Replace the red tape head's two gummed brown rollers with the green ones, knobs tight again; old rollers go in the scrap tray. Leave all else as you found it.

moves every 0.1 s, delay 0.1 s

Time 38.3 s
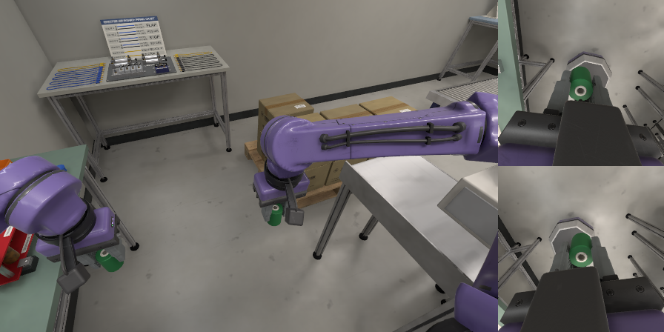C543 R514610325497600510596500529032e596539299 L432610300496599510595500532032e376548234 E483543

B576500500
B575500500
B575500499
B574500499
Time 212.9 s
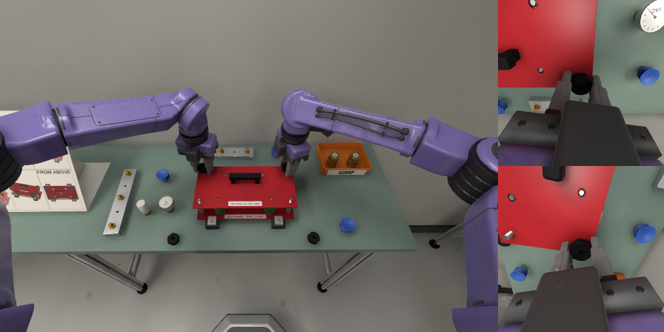C552 R528635351500600500475500597030e593570300 L467634351500600500404500529030e405559298 E500552

R499500501500577500500 L499500499500577500500
R499500501500577500500e495484500 L499500499500577500500
R499500501500577500500 L499500499500577500500
R499500501500577500500e493480499 L499500499500577500500
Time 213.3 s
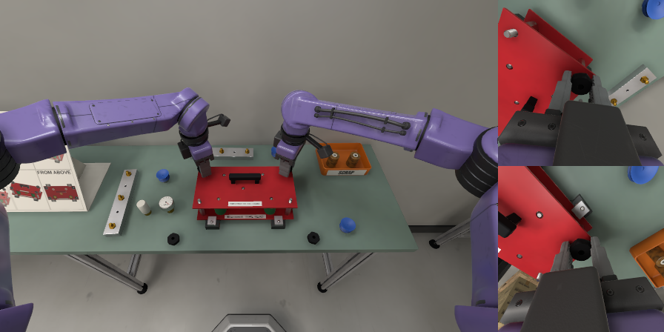C552 R528635351500600500560500580030e592564300 L467635351500600500463500593030e406557298 E500552

R499500501500577500500 L499500499500577500500
R499500501500577500500e492482499 L499500499500577500500
R499500501500577500500 L499500500500577500500
R499500501500578500500e490480498 L499500500500578500500
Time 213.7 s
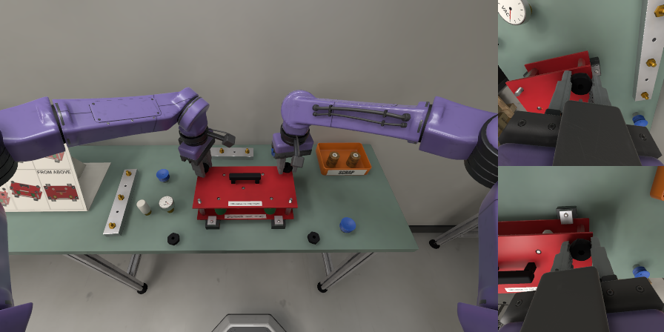C552 R528635351500600500600500493030e589555299 L467635351500600500559500581030e406555298 E500552

R499500501500577500500 L499500500500578500500
R500500501500568500500e489482498 L499500500500568500500
R500500501500545500500 L499500500500545500500
hold
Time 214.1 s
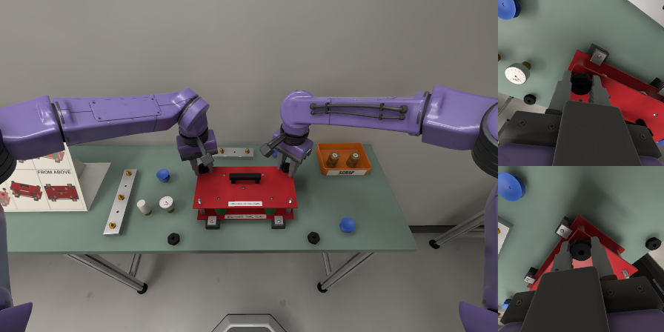C552 R528635351500600500567500426030e585550299 L467635351500600500598500518030e407555298 E500552

R500500501
R500500501500502500500
hold
hold
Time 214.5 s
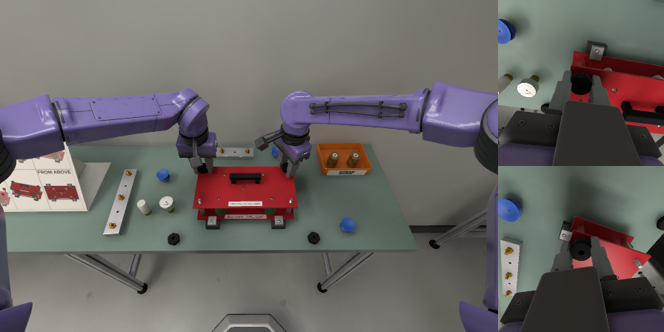C552 R528635351500600500551500414030e585548299 L467635351500600500600500499030e407554298 E500552

R500500501500499500510 L499500500500500500511
hold
hold
hold
